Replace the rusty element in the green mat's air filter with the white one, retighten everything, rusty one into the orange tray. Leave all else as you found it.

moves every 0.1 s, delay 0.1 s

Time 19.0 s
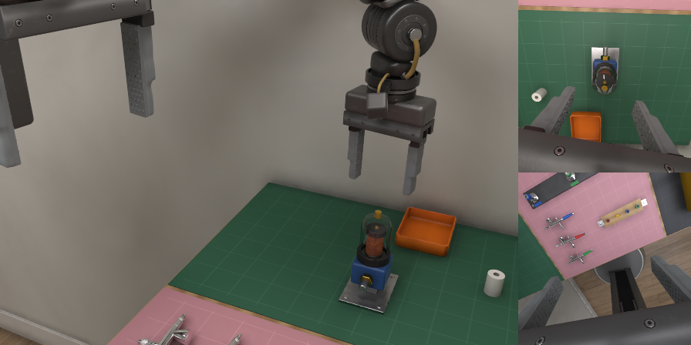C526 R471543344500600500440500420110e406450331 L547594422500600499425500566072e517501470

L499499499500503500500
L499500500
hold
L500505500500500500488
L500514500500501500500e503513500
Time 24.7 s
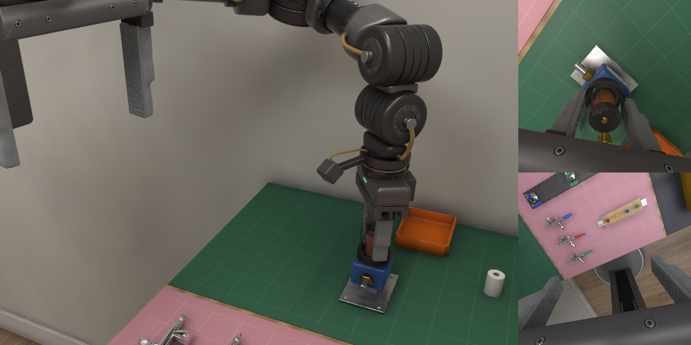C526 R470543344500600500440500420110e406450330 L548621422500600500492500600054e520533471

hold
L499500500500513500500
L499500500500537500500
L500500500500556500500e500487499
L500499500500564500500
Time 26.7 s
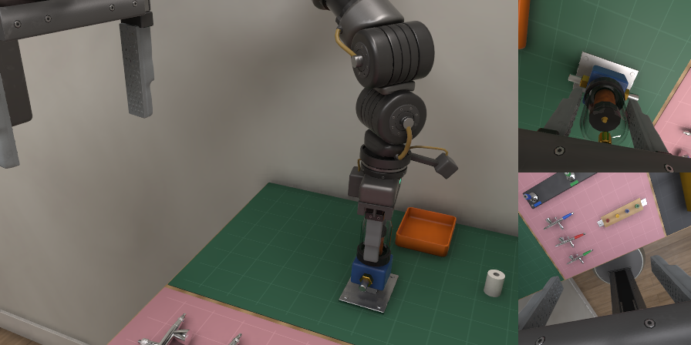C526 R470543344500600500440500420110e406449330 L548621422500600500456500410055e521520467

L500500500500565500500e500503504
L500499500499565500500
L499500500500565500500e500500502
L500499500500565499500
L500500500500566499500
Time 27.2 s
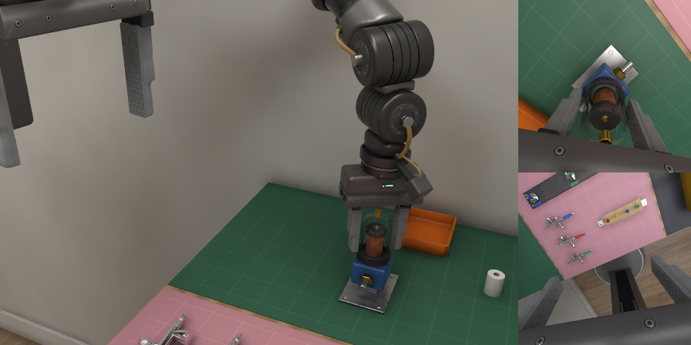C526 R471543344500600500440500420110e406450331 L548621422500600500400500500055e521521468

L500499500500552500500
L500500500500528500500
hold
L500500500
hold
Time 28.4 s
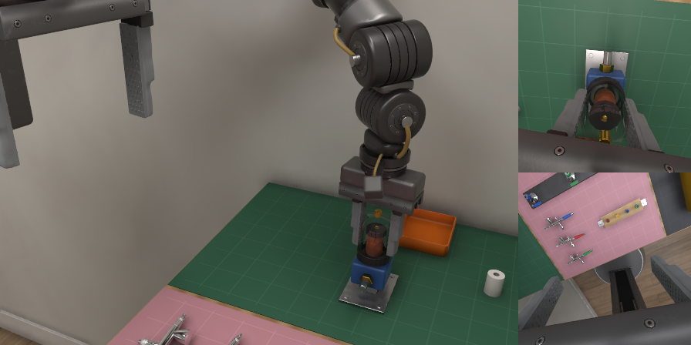C526 R470543344500600500440500420110e406450331 L548621422500600500417500555045e521519467

L499500500500475500500
L499500500500452500500
L499500500500438501500
L499500500500436501500
L499500500500435501500
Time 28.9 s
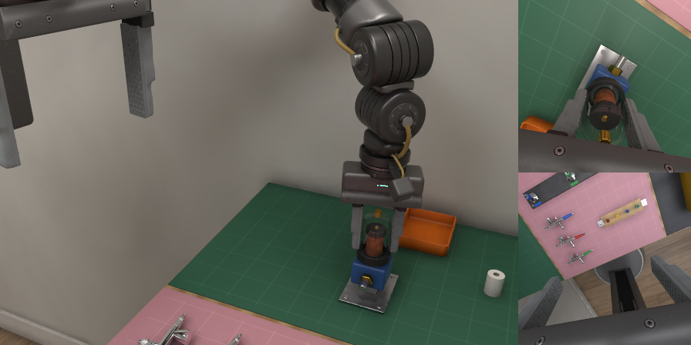C526 R471543344500600500440500420110e406450331 L548621422500600500400500504045e521521468

L499500500500435501500
L499500500500435501500e500507502
L499500500500435501500
L499500500500434501500
L500500500499434501500
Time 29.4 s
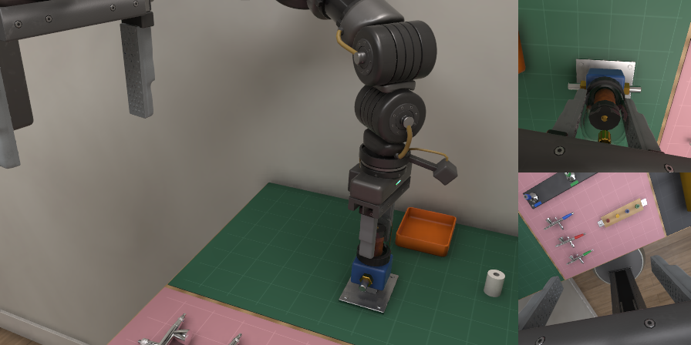C526 R470543344500600500440500420110e406450331 L548621422500600500452500412045e521526470

L500500500499435500500e499504503
L500500500499435500500
L500500500499435500500
L500500500499435500500
L500500500499435500500e499502503
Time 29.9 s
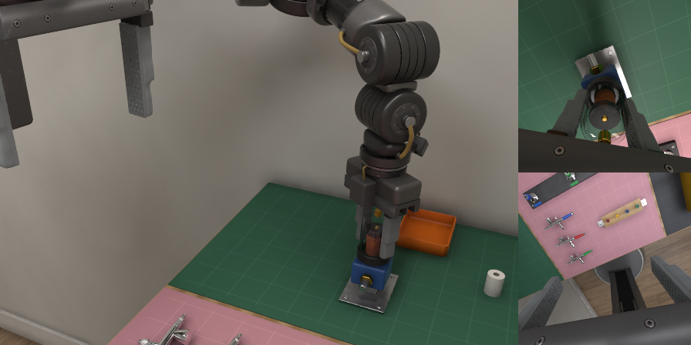C526 R470543344500600500440500420110e406450331 L548621422500600501559501419045e520529470

L500500500499434500500
L500500500499435500500e499500503
L500500500499435500500e501498501
L500500500500435500500
L500500500500434500500e499500501
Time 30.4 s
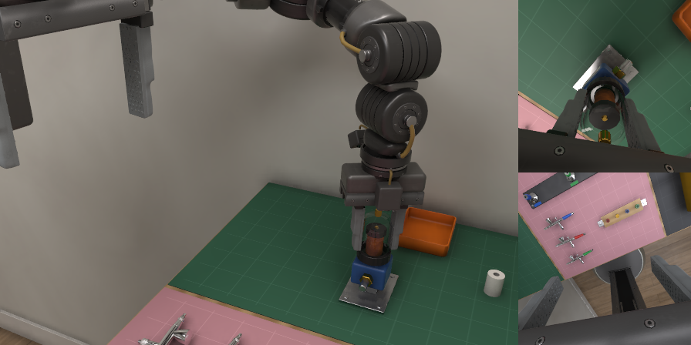C526 R470543344500600500440500420110e406450331 L548621422499600500599501517045e520530471

L500500500500434500500e499497501
L500500501500435500500
L500500501500435500500
L500500501500439500500e499506503
L499500500500460500500
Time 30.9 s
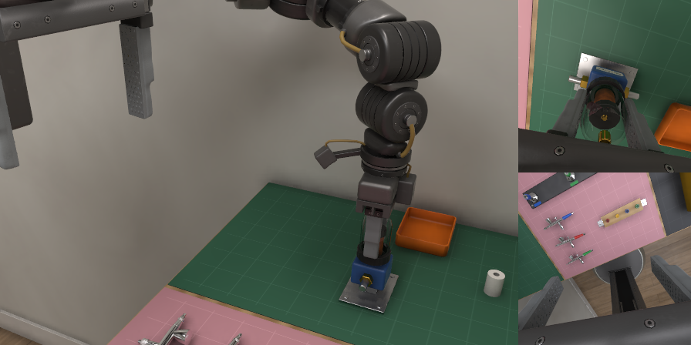C526 R470543344500600500440500420110e406450331 L548620422499600500527500596045e520531471

L499500500500483500500
hold
hold
L499500500500500500510
hold
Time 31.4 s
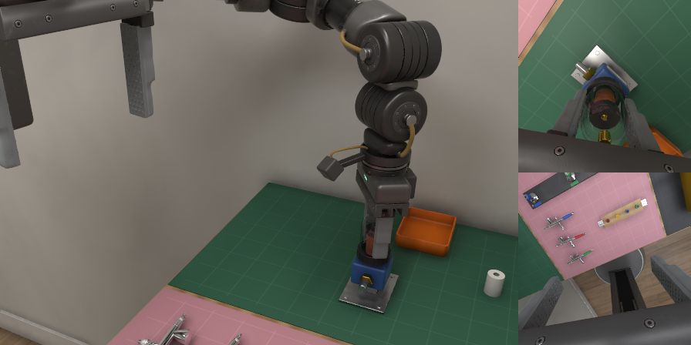C526 R471543344500600500440500420110e406450331 L548620422500600500492500600045e520531472

hold
L500500500
L500500500500504500500
L500500500500525500500
L500499499500547500500e501492497
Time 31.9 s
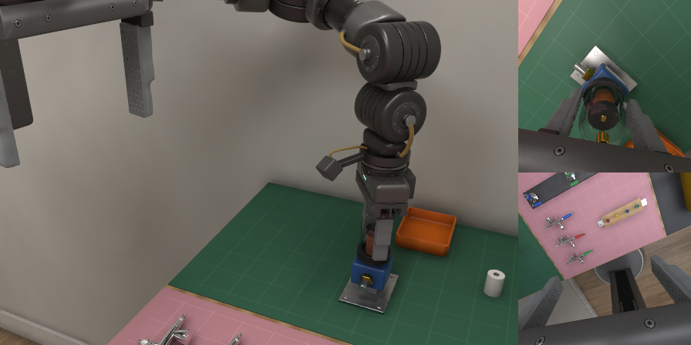C526 R470543344500600500440500420110e406450331 L547621422499600500496500600055e520531472

L500499499500560499500e502484496
L500499500500563499500
L499500501500564500500
L500500500500564500500e500492497
L500500500500564500500
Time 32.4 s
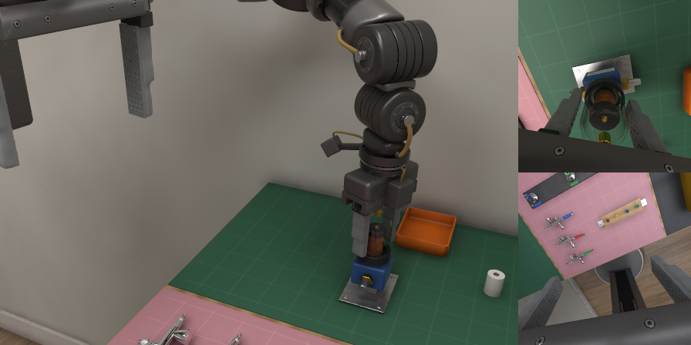C526 R470543344500600500440500420110e406450331 L547620422500600500584500555055e520527470

L500500500500565500500
L500499500500564500500
L500499500500565499500
L500499500500564499500
L499500499500565500500e501490497
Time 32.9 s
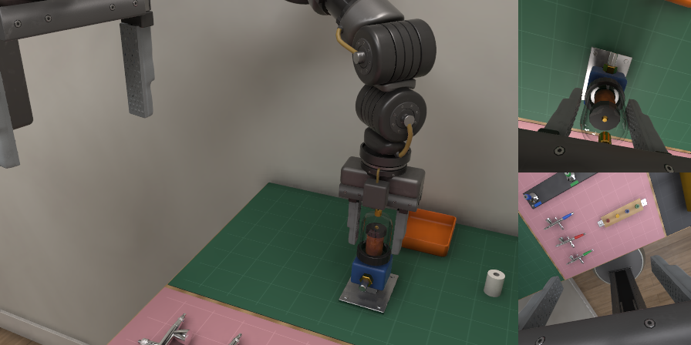C526 R470543344500600500440500420110e406450331 L548620422500600500586500449055e521523469

L499500500500564500500
L500500499500565500500
L500500500500564500500e500500500
L500499500500564499500
L500500501500564499500
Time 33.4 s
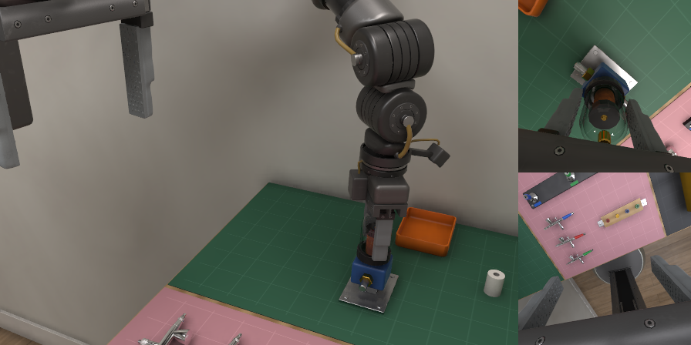C526 R470543344500600500440500420110e406450331 L548621422499600500493500400055e521520467

L500499500500564500500e500502501
L500500500500564500500
L500500500500564500500e500503501
L500500500500564500500
L500500500500560500500
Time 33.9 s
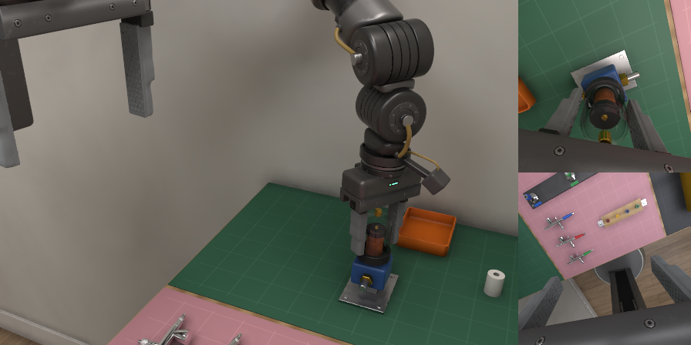C526 R471543344500600500440500420110e405450331 L548620422500600500408500461055e521520468

L500500500500540500500e500501501
hold
hold
hold
hold
L499499500500500500478
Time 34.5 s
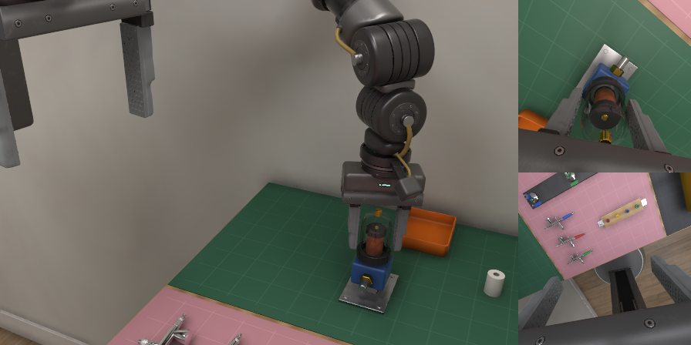C526 R471543344500600500440500420110e406450331 L548621422500600500400500506055e521521468

hold
hold
hold
L499500500500487500500
L499500500500463500500
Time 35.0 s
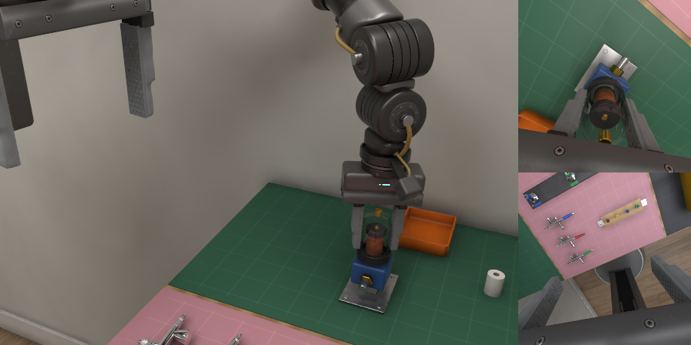C526 R471543344500600500440500420110e406450331 L548620422500600500400500505044e521521468

L499500500500444500500
L500500500500437500500e500506503
L500500500500437500500
L500500500500435500500
L500500500500435500500
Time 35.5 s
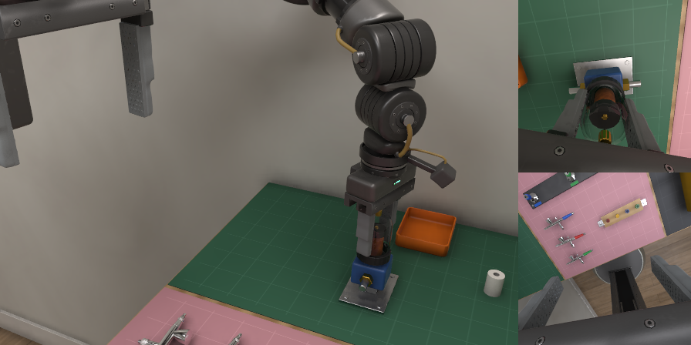C526 R470543344500600500440500420110e406450331 L548620422500600500438500422044e521524469

L500500500500435500500
L500500500500435500500e499506502
L500500500500435500500
L500500500500436500500
L500500500500436500500e500501500
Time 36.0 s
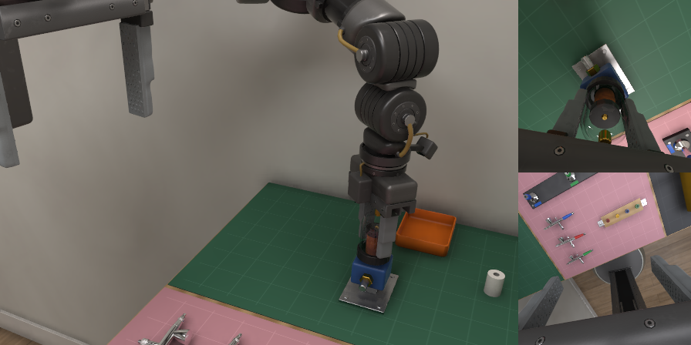C526 R470543344500600500440500420110e406450330 L547620422500600500543500410044e520527470

L500500501500436500500
L500500501500435500500e501500500
L500500501500435500500e500497500
L500500501500436500500
L500500501500435500500
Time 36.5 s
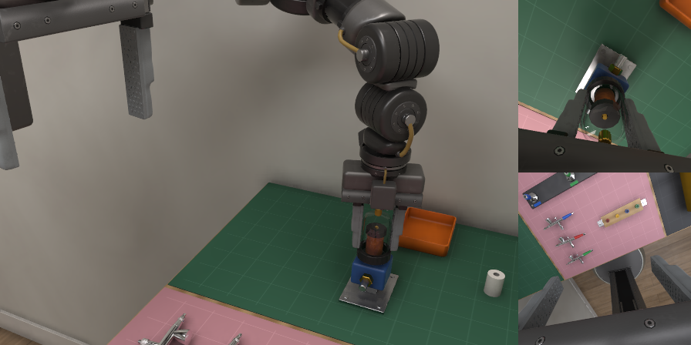C526 R470543344500600500440500420110e406451331 L548620422500600500600500497044e520528471

L499500501500435500500e501499500
L499499501500435500500
L499498501500436500500
L499497501500436500500e499504503
L499496501500436500500
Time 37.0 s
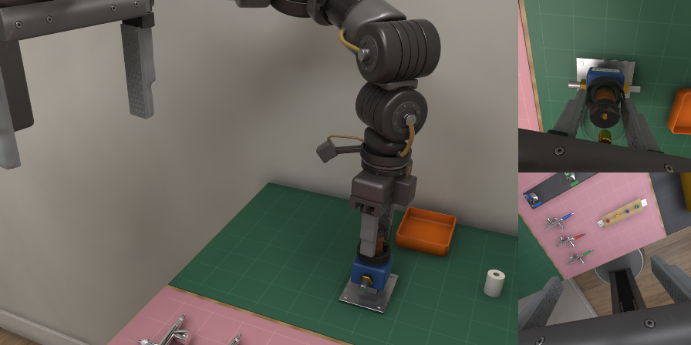C526 R471543344500600500440500420110e405451331 L548620422500600500547500588044e520529471

L499496500500449500500
L499497500500472500500
hold
hold
hold
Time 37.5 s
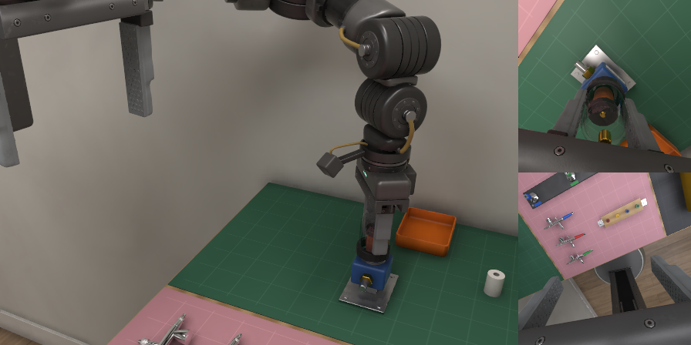C526 R470543344500600500440500420110e405451331 L547619422500600500491500600044e520530472

hold
hold
hold
L499499499
hold
hold
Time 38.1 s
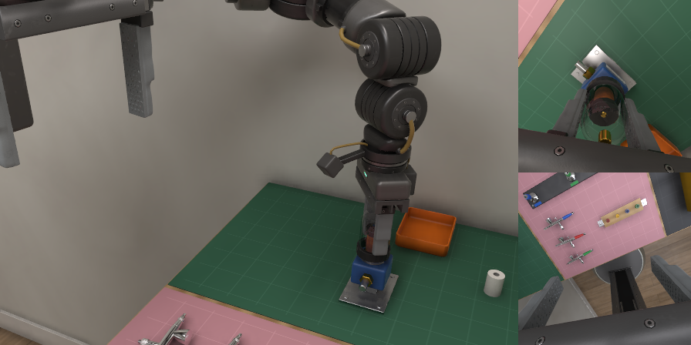C526 R470543344500600500440500420110e405451331 L547619422500600500491500600044e520530472

hold
L500491500500504500500e500490500
Re501498499 L500481500500509500500e500479501
L500468500500519500500e500466502
L498462500500529500500e498461502
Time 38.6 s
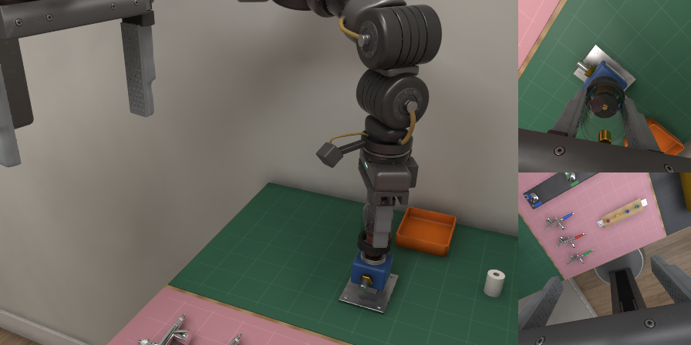C526 R471543344500600500440500420110e406450331 L548614422500600500499500600044e520527471

L494464499500538500500e497466503
L487474499500545500500e496473503
L477487499500551500500e496480504
L466496498500554500500e496487506
L455502497501556500500e497493508
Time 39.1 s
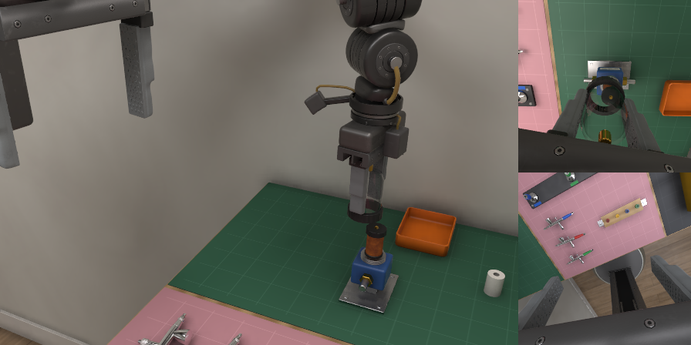C526 R470543344500600500440500420110e406450330 L541602421500600500567500574044e519511473

L450505496500558500500e498498505
L454508496500560500500e500504502
L464512497500560501500
L479521498500557501500
L490532499500555500500
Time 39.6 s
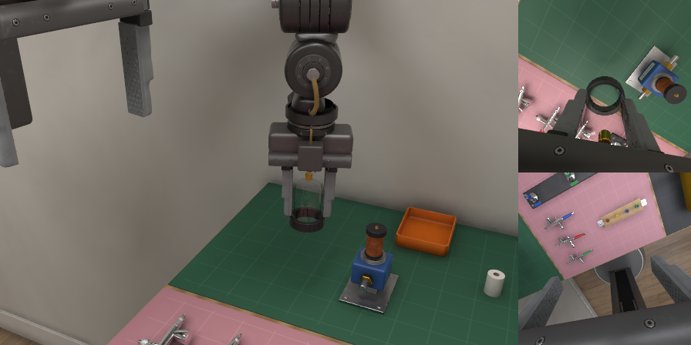C526 R470543344500600500440500420110e406450330 L520606420500600500599500483044e518511475

L497544500500550500500
L499551500500546500500e505532491
L499551500500539500500
L500545500499532499500
L500534500499520499500
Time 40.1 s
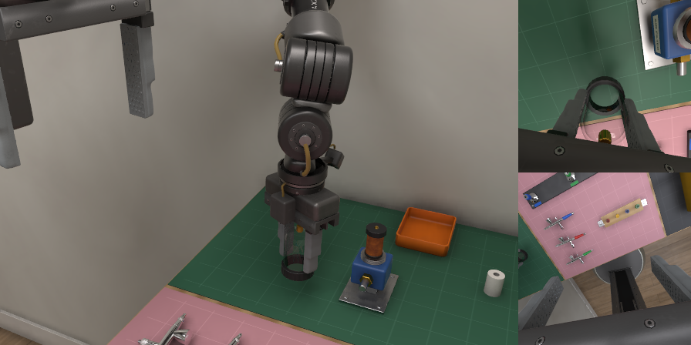C526 R471543344500600500440500420110e406450330 L519628420499600501557501418044e520524471

L500521499499509499500
L500510499
hold
L500500500500500500500
hold
hold
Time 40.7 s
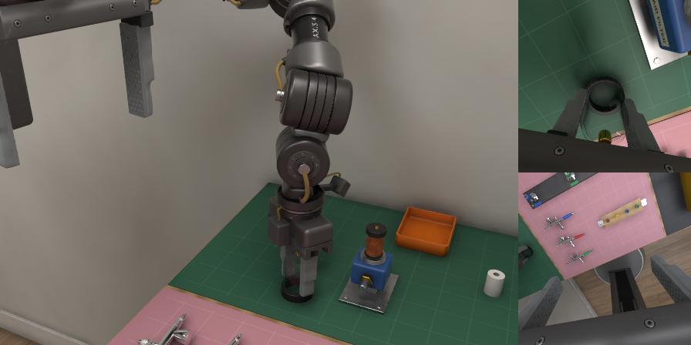C526 R470543344500600500440500420110e406450330 L519636420500600500546500411044e521530469

hold
hold
L500500500
hold
hold
L500500500500500500514
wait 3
L500494500500506500500
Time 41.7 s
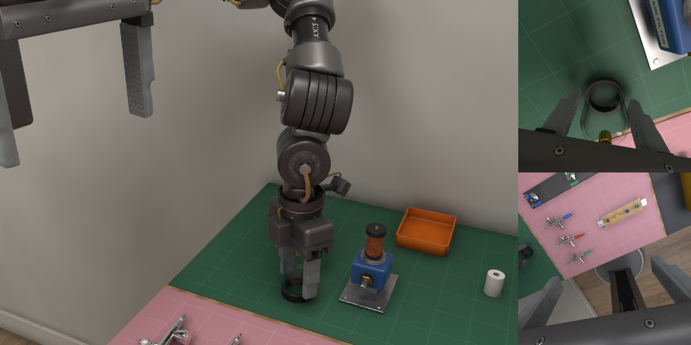C526 R470543344500600500440500420110e406450330 L519636420500600500546500411058e521530469

L500483500500518500500
L500468500500533500500e499484509
L499455500500548500500e497478513
L500451500500557500500
L503454500500560500500
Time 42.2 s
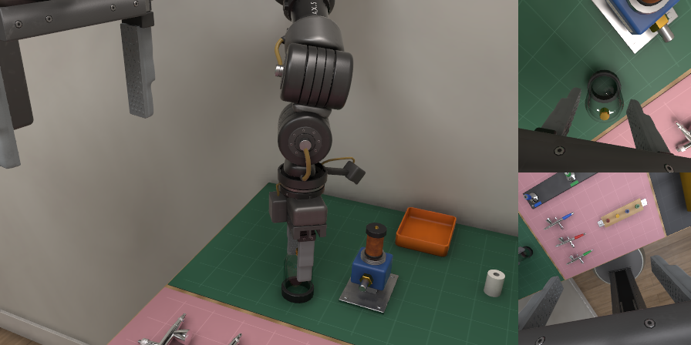C526 R471543344500600500440500420110e406450330 L519625420500600500507500400058e520524472

L511464501501561500500
L521476502501560500500e498482502
L533483503500560500500e498484501
L544487503500559500500
L549488504500559499500
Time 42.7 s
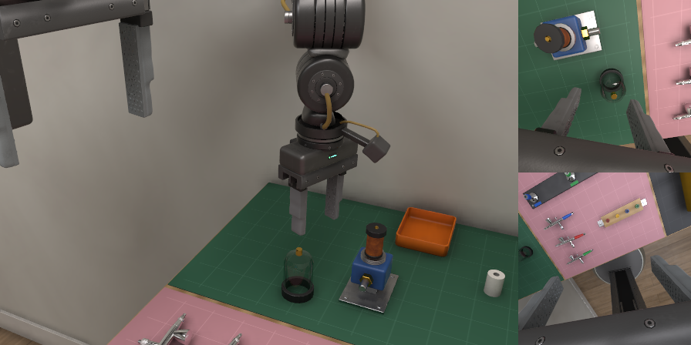C526 R470543344500600500440500420110e406450330 L526609420499600500418499443058e518514475

L545491503500560499500
L536497503500561499500
L524508502500562499500
L513517501500554499500
L505523500500539500500
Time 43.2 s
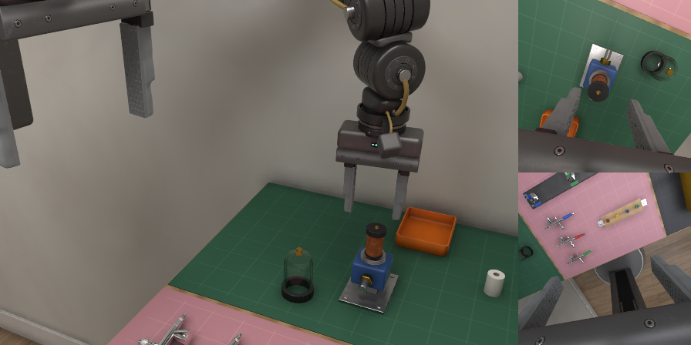C526 R470543344500600500440500420110e406450330 L546606422500600500409500541058e519511471

L502520500500522500500
L500512500
L500503500500502499500
hold
L499499500
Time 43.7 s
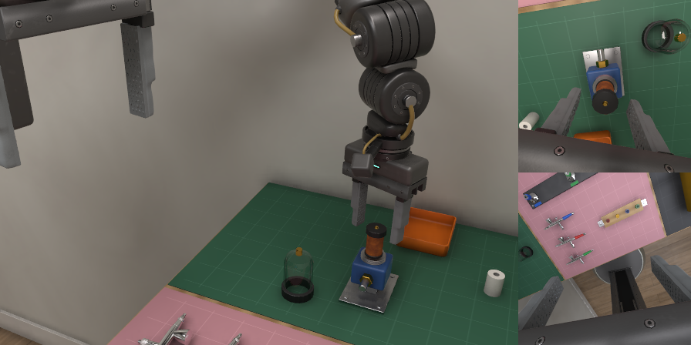C526 R471543344500600500440500420110e406450330 L548614422500600500431500572058e520514468

L499499500500500500460
L500500500500500500460
L500500500500500500460
L500500500500500500464
hold
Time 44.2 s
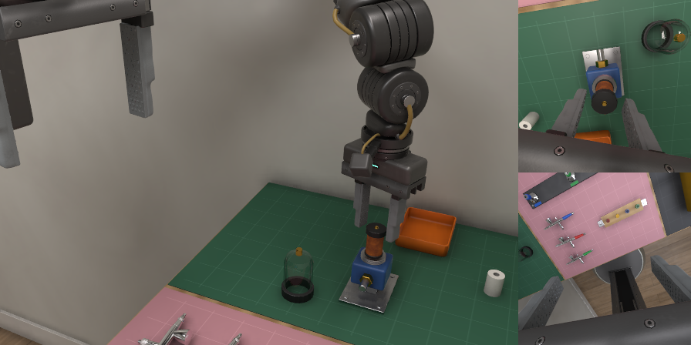C526 R471543344500600500440500420110e406450330 L548614422500600500431500572039e520514468

hold
L499500500500497500500
L499499500500478500500
L499499500500454500500
L499499500500439500500
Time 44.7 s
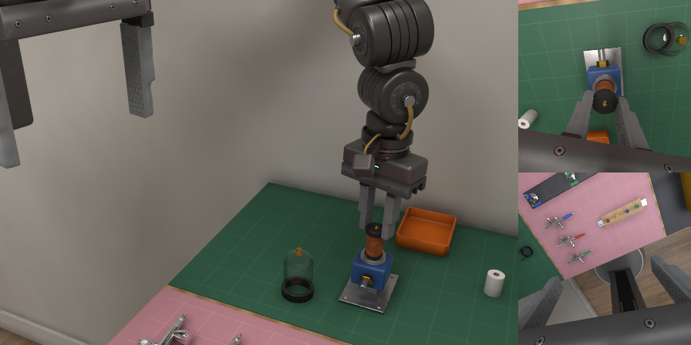C526 R471543344500600500440500420110e406450330 L548614422500600500424500565028e520515468

L499499500500435500500
L499499500500434500500
L499499500500435500500
L499499500500435500500
L500499500500435500500
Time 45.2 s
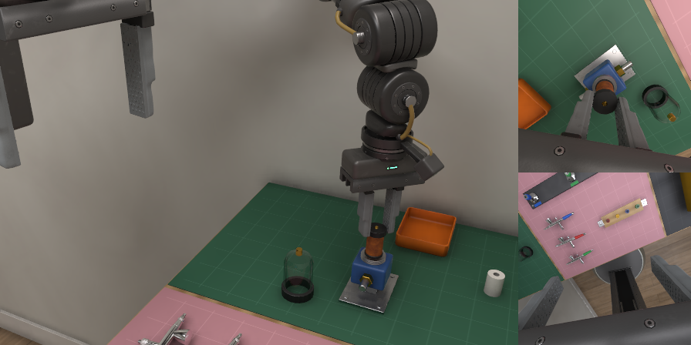C526 R471543344500600500440500420110e406450330 L548614422500600500407500463028e520520470

L500499500500434500500e500505502
L500499500500434500500
L500499500500435500500e500498500
L500499500500435500500
L500499500500435500500e500501501
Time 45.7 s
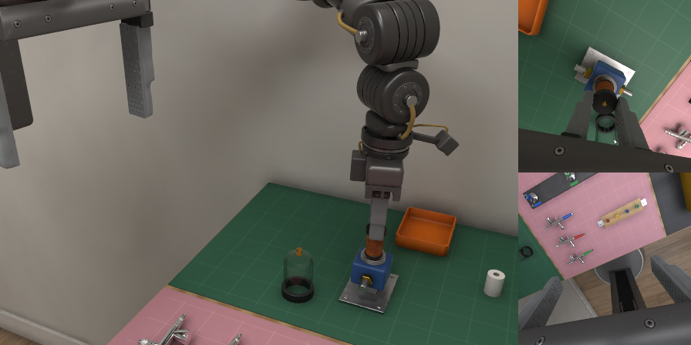C526 R470543344500600500440500420110e406450331 L548614422500600500493500400028e520522471

L500499500500435500500e500498500
L500499500500435500500
L500499500500434500500e500501501
L500499501500434500500e500497501
L500499501500435500500
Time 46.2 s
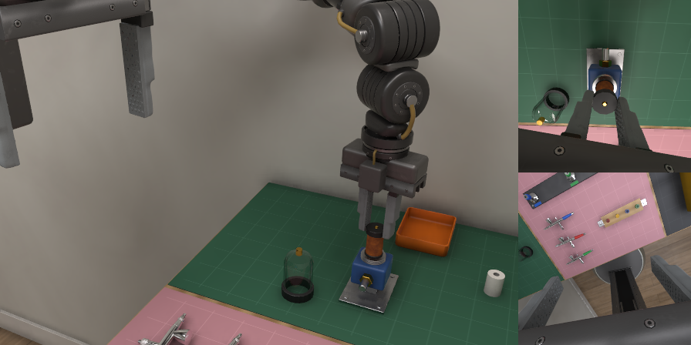C526 R470543344500600500440500420110e406450330 L548614422500600500587500451028e520523471

L500499501500435500500e500500502
L499499501500435500500e500497501
L499499501500435500500
L499499500500435501500e500500499
L499499500500434501500e500500498
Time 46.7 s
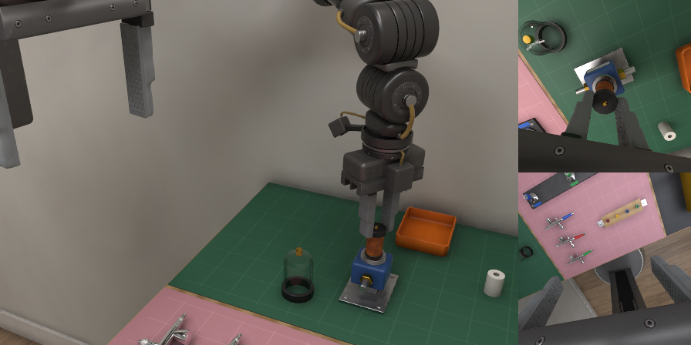C526 R471543344500600500440500420110e406450330 L548614422500600500583500556028e520522471

L499499500500437500500
L499499500500458500500
L499499500500481500500e500499500
hold
hold
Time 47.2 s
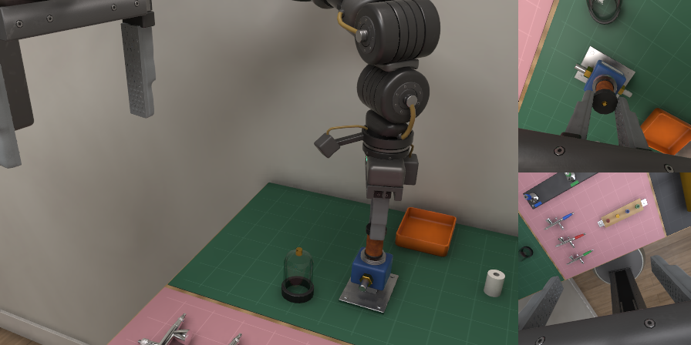C526 R471543344500600500440500420110e406450331 L548614422500600500514500599028e520523471

hold
L499499500499501500512
hold
hold
hold
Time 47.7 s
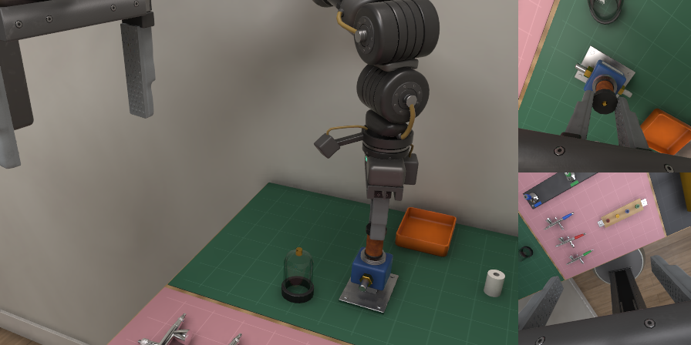C526 R471543344500600500440500420110e406450330 L548614422500600500514500599035e520522471

hold
L500500500
L500500500500510500500
L500500500500533500500
L500500500500552500500
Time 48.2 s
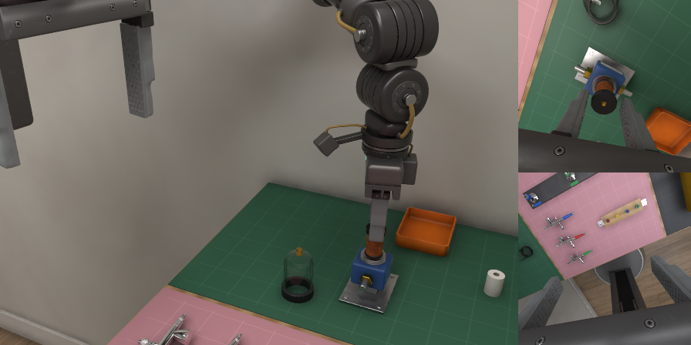C526 R471543344500600500440500420110e406450330 L548614422500600500523500597040e520522471

L500500500500561500500e500492497
L500500500500562500500
L499499500501563500500
L499499500500563499500e500491498
L500500500500562499500
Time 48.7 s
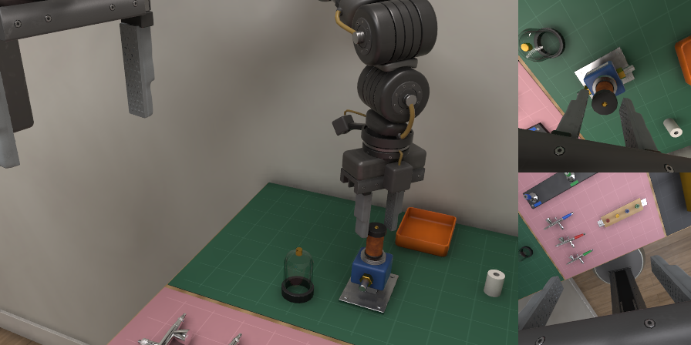C526 R470543344500600500440500420110e405451331 L547614422500600500596500529040e520519470

L500500500500562500500
L500500500500562500500
L500499499500562500500
L499500500500562500500
L500500500500563499500e500503501
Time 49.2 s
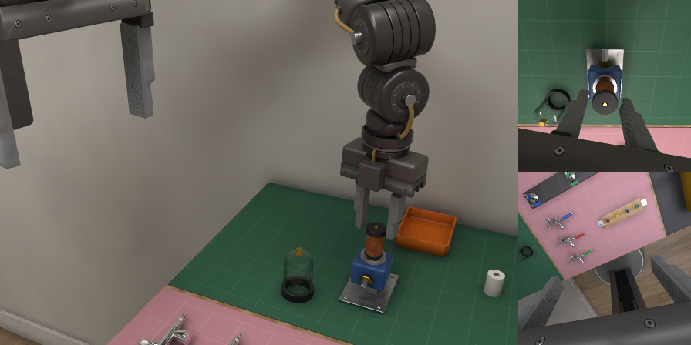C526 R471543344500600500440500420110e406450330 L548614422500600500572500431040e520516469

L500500500500563499500
L500500500500562500500
L500500500500562500500e500501500
L500499500500562500500
L499500500500562500500e500502501
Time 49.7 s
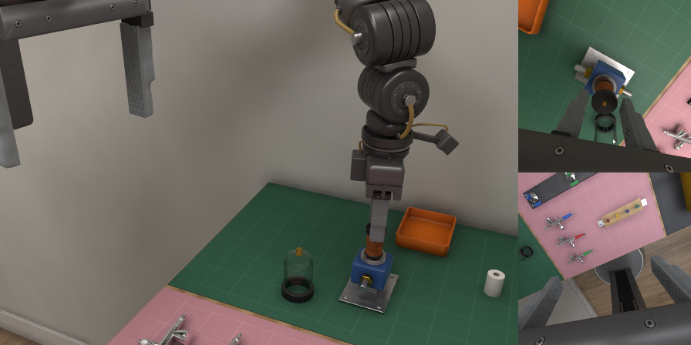C526 R470543344500600500440500420110e406450330 L548614422500600500474500404040e520516469

L499499500500563500500
L500500500500562499500
L500500500500562499500e500502501
L500500500500563500500
L500500500500552500500
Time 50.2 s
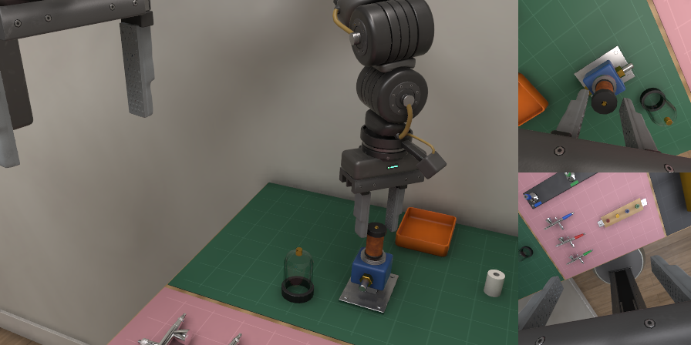C526 R470543344500600500440500420110e406450330 L547614422500600500403500477040e520516469

L500500500500529500500
L499499500500510500500
hold
L500500500
L500500500500499500477
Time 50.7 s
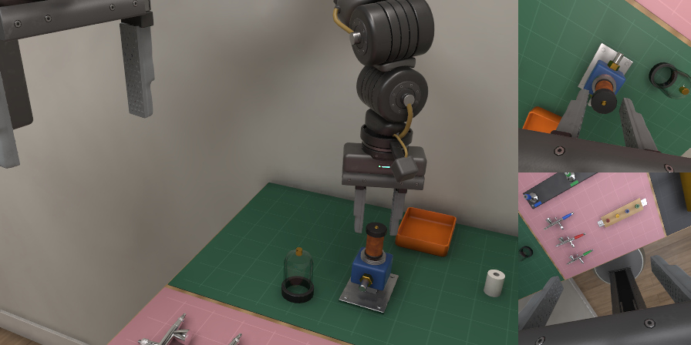C526 R470543344500600500440500420110e406450330 L547614422500600500401500514040e520516469

hold
L500500500500500500500
hold
L499500500500497500500
L499500500500477500500
